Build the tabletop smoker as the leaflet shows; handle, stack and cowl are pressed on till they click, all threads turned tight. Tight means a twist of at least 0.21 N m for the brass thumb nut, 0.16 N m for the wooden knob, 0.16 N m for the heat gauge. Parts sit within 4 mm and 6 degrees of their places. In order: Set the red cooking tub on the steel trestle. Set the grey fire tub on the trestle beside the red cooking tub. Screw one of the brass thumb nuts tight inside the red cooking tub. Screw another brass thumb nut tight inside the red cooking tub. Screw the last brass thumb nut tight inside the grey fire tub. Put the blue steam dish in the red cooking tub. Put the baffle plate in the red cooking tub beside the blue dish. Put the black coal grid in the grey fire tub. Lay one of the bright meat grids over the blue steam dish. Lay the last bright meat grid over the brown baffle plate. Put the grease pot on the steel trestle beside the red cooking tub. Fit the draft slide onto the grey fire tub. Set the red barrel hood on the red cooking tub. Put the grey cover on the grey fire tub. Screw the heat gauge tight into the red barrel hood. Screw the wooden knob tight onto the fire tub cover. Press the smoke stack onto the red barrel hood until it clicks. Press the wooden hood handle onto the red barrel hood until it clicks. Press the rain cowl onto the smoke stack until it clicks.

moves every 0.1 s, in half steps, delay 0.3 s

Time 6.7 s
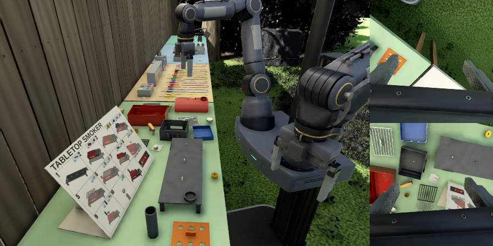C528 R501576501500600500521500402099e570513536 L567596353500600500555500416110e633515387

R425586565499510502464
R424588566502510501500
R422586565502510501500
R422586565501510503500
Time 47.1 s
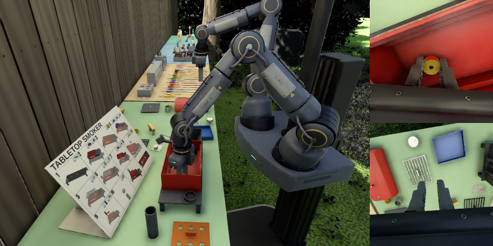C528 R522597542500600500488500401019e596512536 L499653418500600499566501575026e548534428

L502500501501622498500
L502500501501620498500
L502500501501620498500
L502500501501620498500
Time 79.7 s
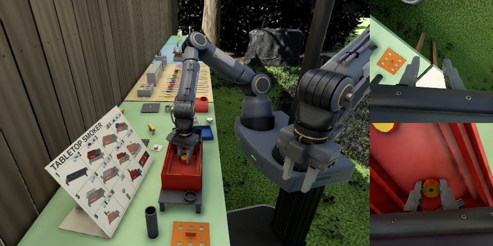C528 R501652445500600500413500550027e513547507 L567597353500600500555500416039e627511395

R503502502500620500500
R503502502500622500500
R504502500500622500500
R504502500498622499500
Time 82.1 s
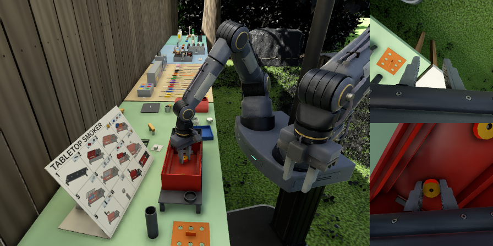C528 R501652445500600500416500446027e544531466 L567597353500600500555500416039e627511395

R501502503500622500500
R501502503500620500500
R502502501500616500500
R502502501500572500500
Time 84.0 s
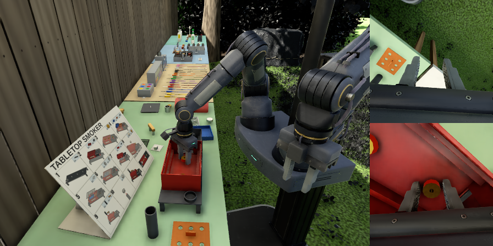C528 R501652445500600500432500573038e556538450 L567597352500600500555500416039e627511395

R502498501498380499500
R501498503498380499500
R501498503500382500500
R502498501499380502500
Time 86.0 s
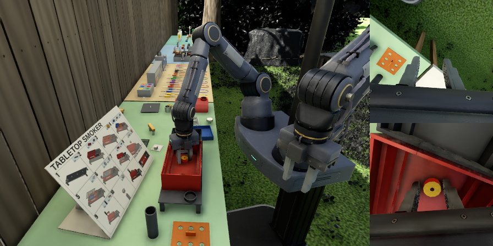C528 R501652445500600500588500548038e523536493 L567597353500600500555500416039e627511395

R502500501498378499500
R503500502498378499500
R501498503499382502500
R502498501499382502500
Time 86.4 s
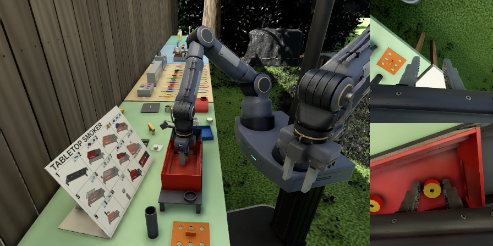C528 R501652445500600500518500598038e518540500 L567597353500600500555500416039e627511395

R502500501500388500500
R502500501500430500500
R502498501500474500500
hold
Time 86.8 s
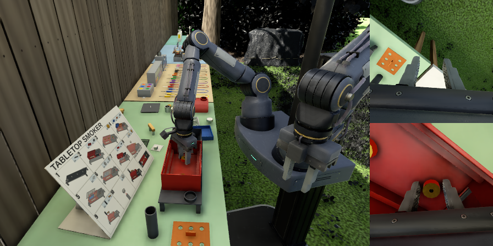C528 R501652445500600500433500575038e514545506 L567597353500600500555500416039e627511395

hold
R501500503500502500483
hold
R502498501
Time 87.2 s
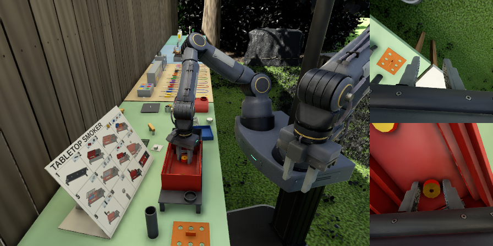C528 R501652445500600500413500550038e512547508 L567597353500600500555500416039e627511395

hold
hold
hold
R502498501500508500500
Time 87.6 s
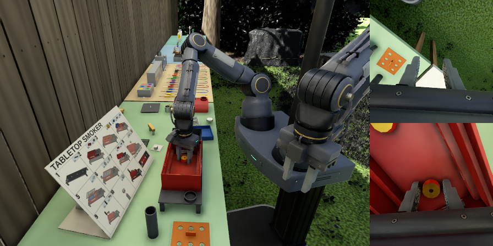C528 R501652445500600500414500551032e512547508 L567597353500600500555500416039e627511395

R502500501500548500494
R502500501499594502500
R502500501500616500500
R502500501500620500500
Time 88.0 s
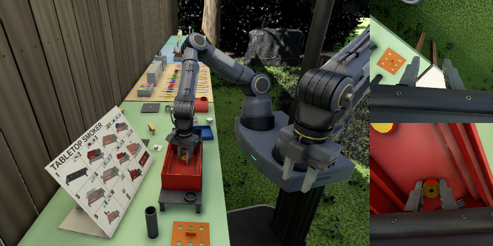C528 R501652445500600500415500552025e512547507 L567597353500600500555500416039e627511395

R502500501500620500500
R502500501500620500500
R503500499500620500500
R503500499500618500500
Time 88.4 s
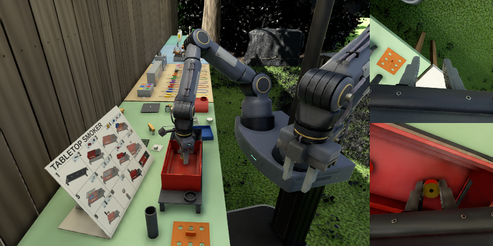C528 R501652445500600500477500597025e516542503 L567597353500600500555500416039e627511395

R503500499500622500500
R503500499500620500500
R501500498500620500500
R501500498500620500500
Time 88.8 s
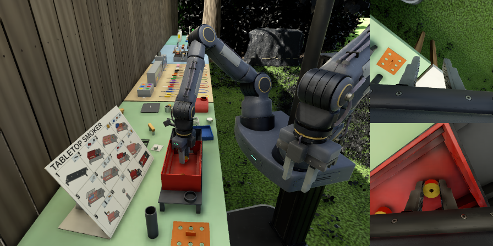C528 R501652446500600500562500579025e521537496 L567597353500600500555500416039e627511395

R501500498500620500500
R501500498500618500500
R501500498500622500500
R499500497500622500500
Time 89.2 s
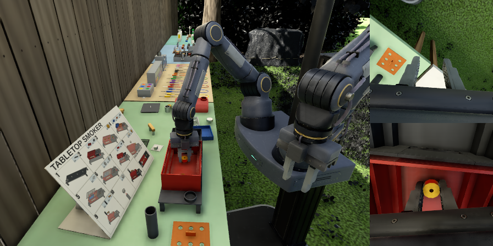C528 R501652446500600500600500500025e526534489 L567597353500600500555500416039e627511395

R499500497500618500500e534494455
R498500499499620502500
R498500499499620502500
R498500499499620502500
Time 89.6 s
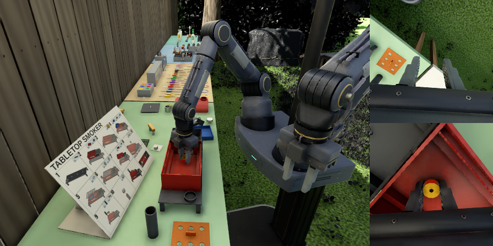C528 R501653446500600500563500422025e532531481 L567597353500600500555500416039e627511395

R498500499499620502500
R498500499500620500500
R500500500500622500500
R500500500499620502500
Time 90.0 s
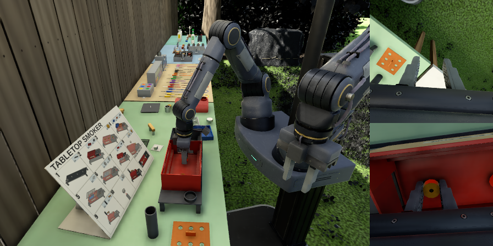C528 R501653446500600500479500402025e539531472 L567597353500600500555500416039e627511395

R499500502500620500500
R499500502500622500500
R499500502500620500500
R502500501500620500500
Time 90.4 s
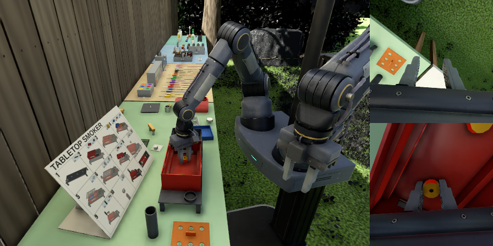C528 R501653445500600500410500456025e546532463 L567597352500600500555500416039e627511395

R502500501500620500500
R502500501500612500500
R502500501500568500500
R502500501500524500500
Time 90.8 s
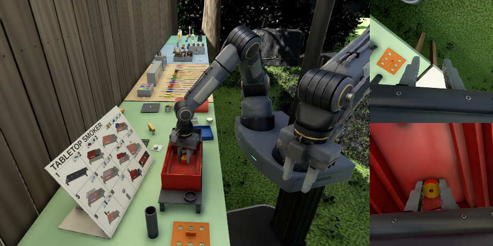C528 R501653445500600499410500543025e553536454 L567597352500600500555500416039e627511395

hold
hold
R502500501500500500513
hold
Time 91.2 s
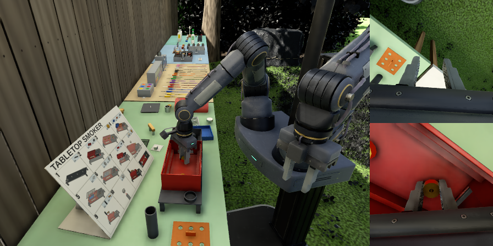C528 R501653445500600500445500583025e557539449 L567597352500600500555500416039e627511395

R502500501500498500500
hold
R502500504500472500500
R502498504500424500500
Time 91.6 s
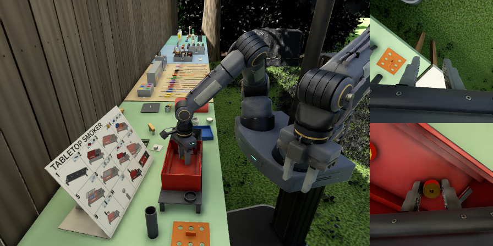C528 R501653445500600500445500583038e557539449 L567597352500600500555500416039e627511395

R501498503500392500500
R502498501500380500500
R502500501500380500500
R501500503500382500500
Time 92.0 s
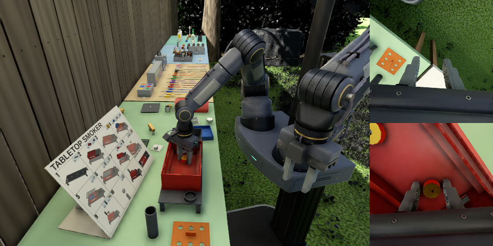C528 R501653445500600500418500558038e555538451 L567597352500600500555500416039e627511395

R501498503500380500500
R501498503500380500500
R501498503499380502500
R503498502500380500500
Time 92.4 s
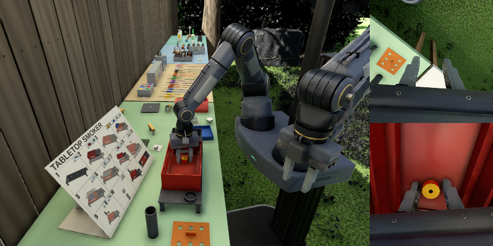C528 R501653445500600500408500462038e546533462 L567597352500600500555500416039e627511395

R503498502500380500500
R501500503500380500500
R501500503500384500500
R502498501500384500500
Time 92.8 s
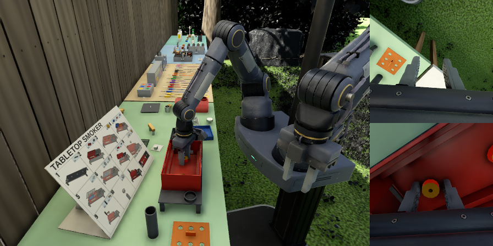C528 R501653445500600500463500407038e541531469 L567597352500600500555500416039e627511395

R502498501500380500500
R501500503500380500500
R501500503500380500500
R501498503500380500500
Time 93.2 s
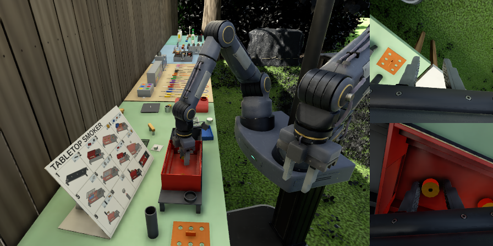C528 R501653445500600500558500419038e533531480 L567597352500600500555500416039e627511395

R502498501500380500500
R502498501500384500500
R502500504500380500500
R501500503500382500500
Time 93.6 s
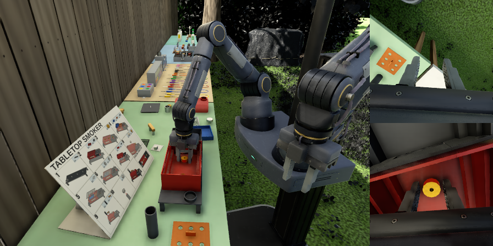C528 R501653445500600500599500483038e528533487 L567597353500600500555500416039e627511395

R502500501500380500500
R502498501500380500500
R503498502500382500500
R503500502500382500500
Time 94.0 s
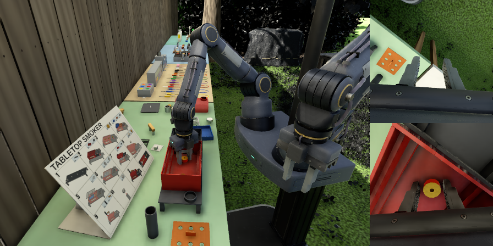C528 R501653445500600500574500567038e522537494 L567597353500600500555500416039e627511395

R501500503500380500500
R502498501498382499500
R502498501498382499500
R501500503499382502500
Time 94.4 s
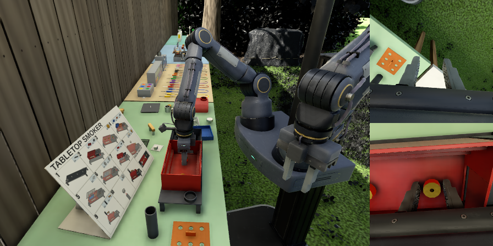C528 R501653445500600501483499598038e516543503 L567597353500600500555500416039e627511395

R502500501499408502500
R502498501500456500500
hold
hold
